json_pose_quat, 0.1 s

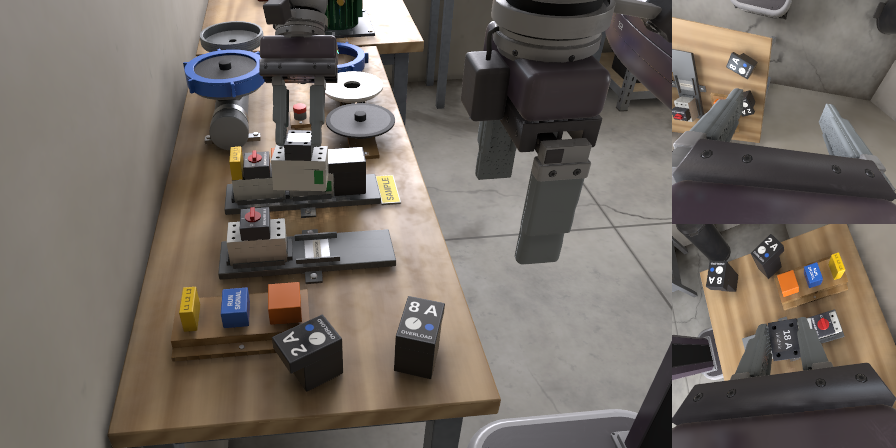R 521 -129 193, 9 61 -78, 99 -14 0, 34. L 363 198 314, 0 0 -100, 0 100 0, 94. Base. Camera 522 557 590, -5 -78 -62, -100 8 -3
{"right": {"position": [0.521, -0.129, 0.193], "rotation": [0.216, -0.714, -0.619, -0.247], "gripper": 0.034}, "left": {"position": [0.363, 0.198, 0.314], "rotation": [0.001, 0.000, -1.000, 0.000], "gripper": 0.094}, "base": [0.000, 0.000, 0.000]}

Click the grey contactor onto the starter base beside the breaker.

{"right": {"position": [0.501, -0.129, 0.163], "rotation": [0.208, -0.686, -0.665, -0.209], "gripper": 0.024}, "left": {"position": [0.364, 0.198, 0.314], "rotation": [0.000, 0.000, -1.000, 0.000]}}
